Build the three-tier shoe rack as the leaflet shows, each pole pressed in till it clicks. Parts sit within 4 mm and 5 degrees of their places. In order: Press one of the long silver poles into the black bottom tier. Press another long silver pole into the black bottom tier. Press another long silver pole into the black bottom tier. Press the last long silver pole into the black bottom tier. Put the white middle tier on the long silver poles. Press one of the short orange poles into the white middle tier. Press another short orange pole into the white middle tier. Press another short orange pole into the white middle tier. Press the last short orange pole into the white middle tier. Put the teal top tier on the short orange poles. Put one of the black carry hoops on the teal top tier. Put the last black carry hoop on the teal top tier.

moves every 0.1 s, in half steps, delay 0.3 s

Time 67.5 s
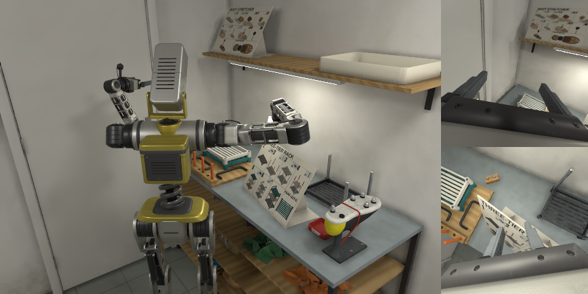C522 R571650639514589543596499472042e572606542 L399584688546507588588507453110e397648644

R405514556499484502500
R401516551499484502500
R399518547498484499500
R398520545498484499500
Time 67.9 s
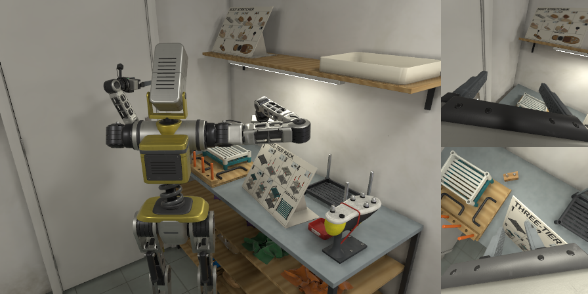C522 R552653653509590543599499483042e578613563 L399584688546507588588507453110e397648644

R398522543499484502500
R398522543499484502500e463538604
R399522544499484502500
R399522547500484500500
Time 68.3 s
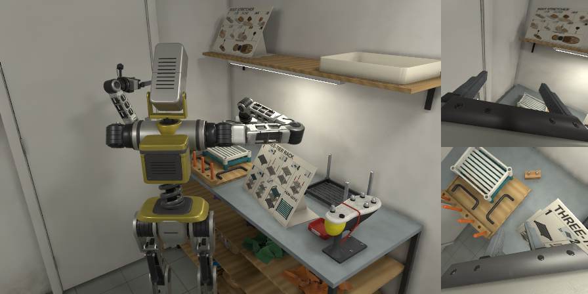C522 R530657663504590543600498495042e577623587 L399584688546507588588507453110e397648644

R401524548498484499500
R404522550497484500500
R404522553499484502500
R406524555499484502500
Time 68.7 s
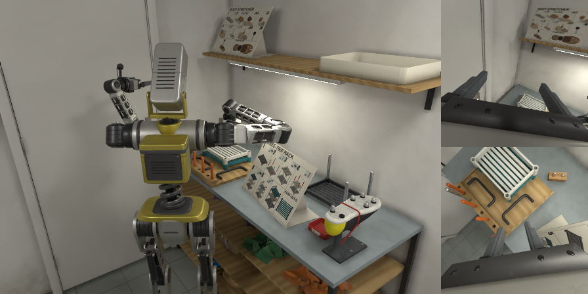C522 R508662673499591542600499506042e568632608 L399584688546507588588507453110e397648644

R406522557500484500500e424508564
R409520560500484500500e425502557
R409520563499484502500
R413522565499486502500
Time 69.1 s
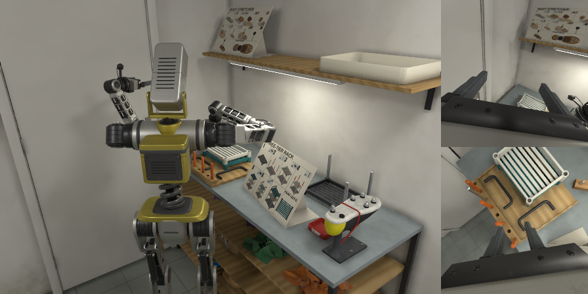C522 R485667686493592539598499519042e549637629 L399584688546507588588507454110e397648644

R413524565499486502500
R417528566502488501500
R424534567502492501500
R442540558502494501500
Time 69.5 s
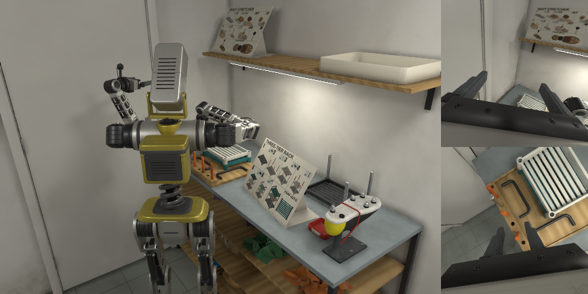C522 R469671698489592537596500529042e535637637 L399584688546507588588507454110e397648644

R464542543
R484534526
R495518512
R501506506
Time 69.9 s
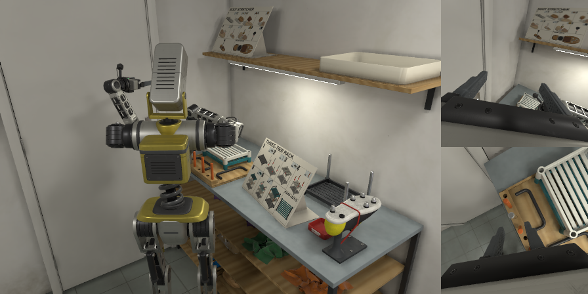C522 R454679711487592536594500534042e516638643 L399584688546507588588507454110e397648644

hold
hold
hold
R499518507
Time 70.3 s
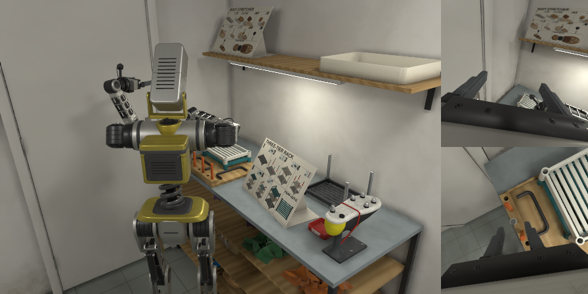C522 R453682713487592537594500534042e512639643 L399584688546507588588507453110e397648644

R496538515
R492554522
R492556525
R493550521
R494540516
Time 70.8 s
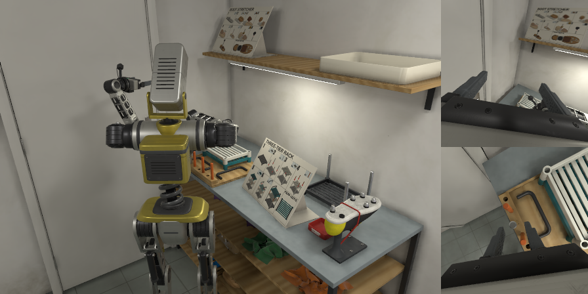C522 R452688715487592537594500534042e510640643 L399584688546507588588507453110e397648644

R497524510
hold
R500500500
R501500498500500500460
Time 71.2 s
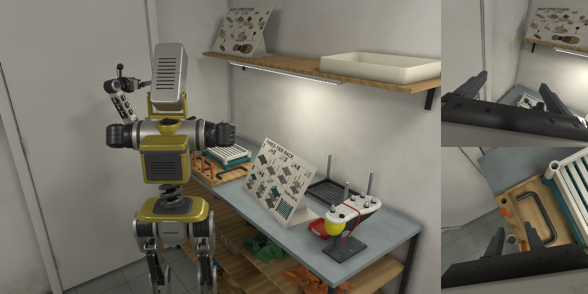C522 R451698720487592537594500534042e502643642 L399584688546507588588507453110e397648644

R500500500500500500460
R500500500500500500472
hold
hold
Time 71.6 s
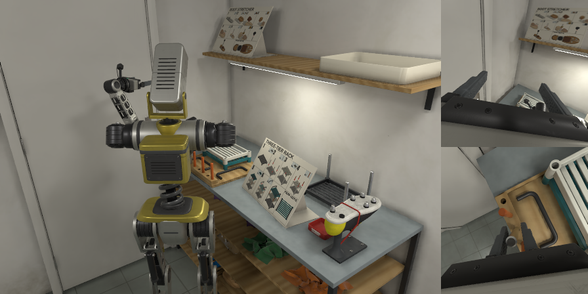C522 R451698719486592537594500534016e502643642 L399584688546507588588507453110e397648644

hold
R500478500
R502456501e511476509
R507440501
R518438500501502498500
R547444497500508500500
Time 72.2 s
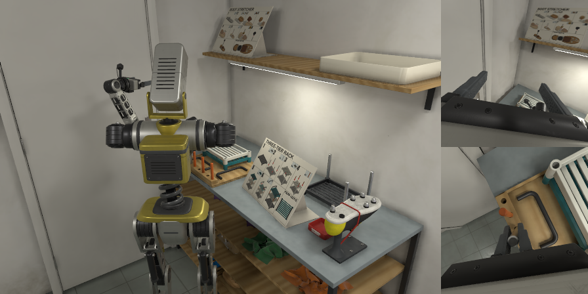C522 R451697719486592537594500534015e502643642 L399584688546507588588507453110e397648644

R573452493500514500500
R593462491498522499500
R601470490498530499500
R600476489499536502500e572492484
